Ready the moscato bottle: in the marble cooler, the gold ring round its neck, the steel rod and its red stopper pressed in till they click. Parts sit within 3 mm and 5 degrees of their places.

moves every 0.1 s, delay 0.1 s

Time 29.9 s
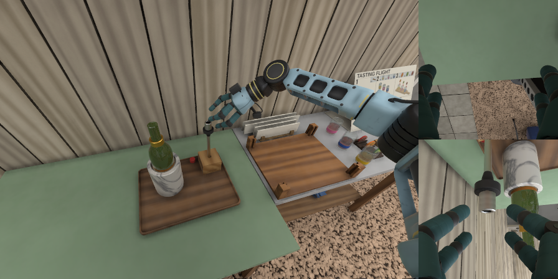C544 R504588369423564502497500400040t518472631i519528631m481528631r481472631e592552306 L376571283500600500598500519112t519566631i519434631m481434631r481566631e382527207 E490544

R488509500e490500506
R481515500
R478517500
R482515500
R490509500
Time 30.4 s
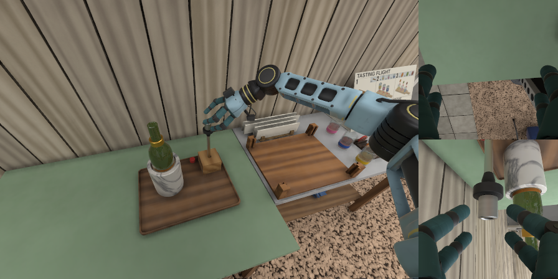C544 R500591370423564502497500400040t518472631i519528631m481528631r481472631e589553308 L376571283500600500598500519112t519566631i519434631m481434631r481566631e382527207 E490544

R496503499
hold
Rt500512500i500488500m500488500r500512500
hold
Rt500513500i500488500m500488500r500512500
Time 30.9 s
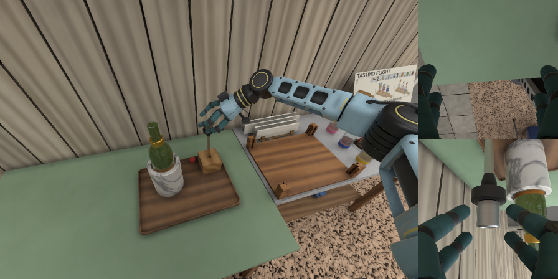C544 R496594370423564502497500400036t518475631i519526631m481526631r481474631e587554309 L376571283500600500598500519112t519566631i519434631m481434631r481566631e382527207 E490544

Rt500504499i500495499m500495499r500505499
Rt500515493i500477489m500479490r500521490
Rt500525485i500460475m500465477r500535477
Rt500531481i500454466m500462470r500538470
Rt500529482m500471476r500529476
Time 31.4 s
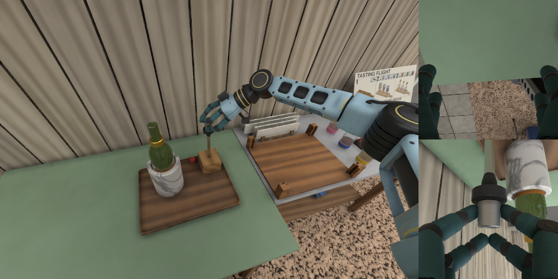C544 R496594370423564502497500400018t518484631i519518631m481507627r481493627e587554309 L376571283500600500598500519112t519566631i519434631m481434631r481566631e382527207 E490544

Rt500530482i500454465m500470476r500530476
hold
hold
R501485499
R501470499
R501454499e498479499
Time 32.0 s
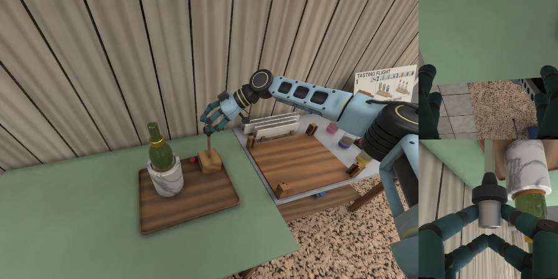C544 R496594370423564502497500400017t519485630i519518631m481505626r481495626e587553309 L376571283500600500598500519112t519566631i519434631m481434631r481566631e382527207 E490544

R501445499
R500441498
R499439497
R493441494e489477501
R487443489e487474500
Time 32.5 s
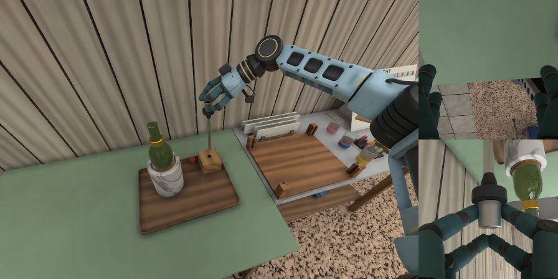C544 R496571370423564502497500400017t519485629i519518631m481505626r481495626e586544309 L376570283500600500598500519112t519566631i519434631m481434631r481566631e382527207 E490544

R481445485e485473500
R477447482e483475499
R475447481e481476499
R474448481e477476499
R474448481e475475498
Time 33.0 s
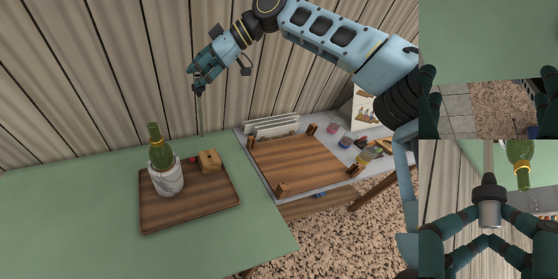C544 R488548364423564502497500400017t519485629i519518631m481505626r481495626e580533308 L376571283500600500598500519112t519566631i519434631m481434631r481566631e382527207 E490544

R475448481e473475497
R475448481t500529483e471475495
R474450480
R471456479
R469463477i500453464
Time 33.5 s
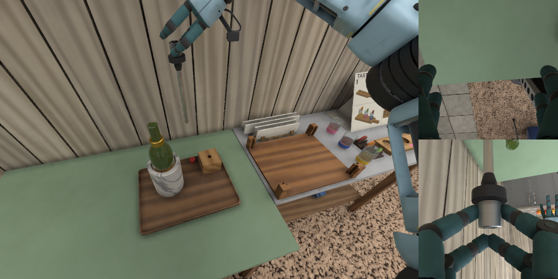C544 R477526357424565502497500400017t519485629i519518631m481505626r481495626e569523306 L376571283500600500598500519112t519566631i519434631m481434631r481566631e382527207 E490544

R467474476
R467484476
R470493477e483491495
R475499481e488493496
R485501487
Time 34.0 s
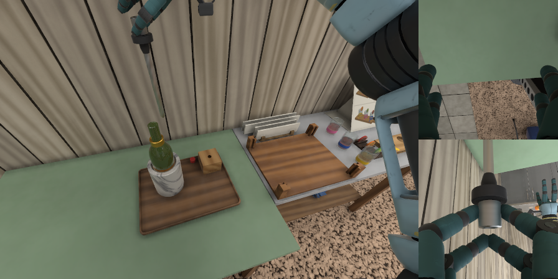C544 R462516347424565502497500400017t519485630i519518631m481505626r481495626e558517304 L376571283500600500598500519112t519566631i519434631m481434631r481566631e382527207 E490544

hold
hold
hold
hold
hold
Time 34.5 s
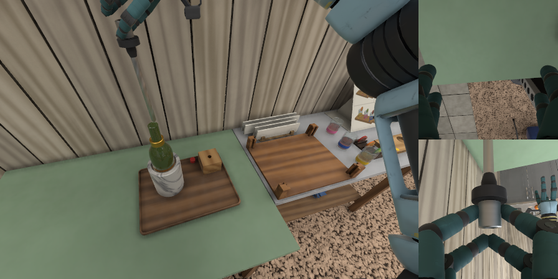C544 R458517344423564502497500400017t519485630i519518631m481505626r481495626e557516303 L376571283500600500598500519112t519566631i519434631m481434631r481566631e382527207 E490544

hold
R502499498
hold
hold
R500501498
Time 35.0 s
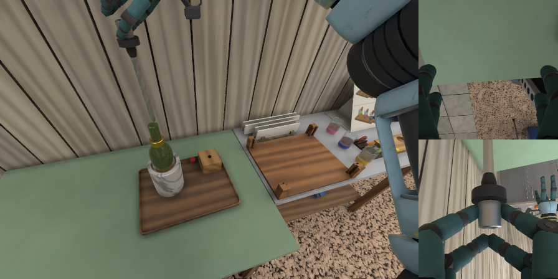C544 R458516344423564502497500400017t519485630i519518631m481505626r481495626e557516303 L376571283500600500598500519112t519566631i519434631m481434631r481566631e382527207 E490544

R498502498t500529484i500453463
R497504498
R499505499
R501506499
R502506499
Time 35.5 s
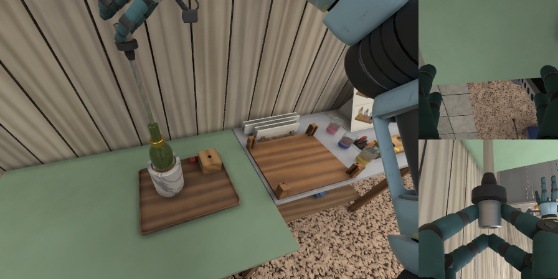C544 R457518344423564502497500400017t519485630i519518631m481505626r481495626e556516303 L376571283500600500598500519112t519566631i519434631m481434631r481566631e382527207 E490544

R502506499
R502507498
hold
hold
hold
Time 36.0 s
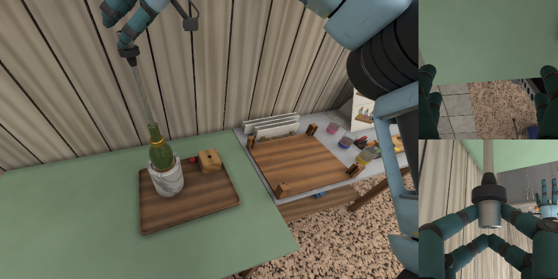C544 R457521344423564502497500400017t519485630i519518631m481505626r481495626e558517304 L376571283500600500598500519112t519566631i519434631m481434631r481566631e382527207 E490544

hold
R503512500
R504525501499500501500
R505538501499500502500e518515508
R505544501e519517508
R504549500e517518508
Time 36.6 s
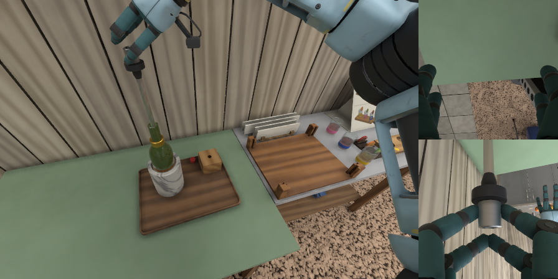C544 R458530344423563502497499400017t519485630i519518631m481505626r481495626e562520306 L376571283500600500598500519112t519566631i519434631m481434631r481566631e382527207 E490544

R502553499e515520508
R501554498e512520508
R502554498e510520508
R502548499e507518507
R502540499t500528485i501453462e505515505
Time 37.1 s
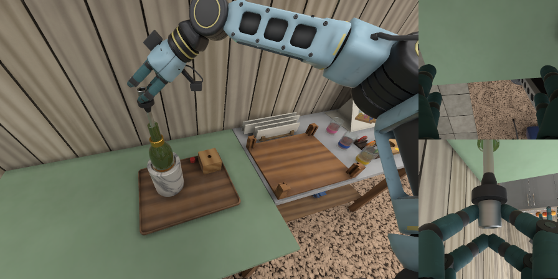C544 R458552345422563502497499400017t519485630i519518631m481505626r481495626e569528309 L376571283500600500598500519112t519566631i519434631m481434631r481566631e382527207 E490544

R502531499e503512504
R502525498e502510503
R502519499e501508503
R501517499e501507502
R500514500e498506503
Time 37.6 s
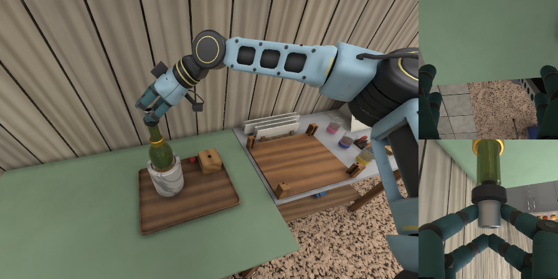C544 R458564344422563502497499400017t519485630i519518631m481505626r481495626e571533311 L376571283500600500598500519112t519566631i519434631m481434631r481566631e382527207 E490544

R500511500e498505502
R501507500
hold
R500506501
hold
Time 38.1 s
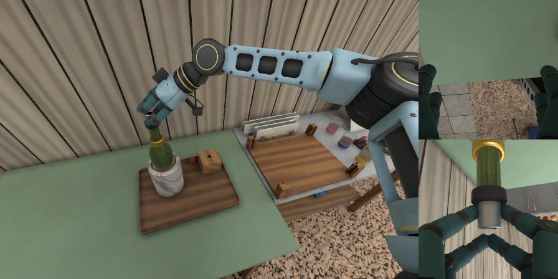C544 R458567345422562502497499400017t519485630i519518631m481505626r481495626e570535312 L376571283500600500598500519112t519566631i519434631m481434631r481566631e382527208 E490544

hold
R501501500
R502497499
R502496499
hold
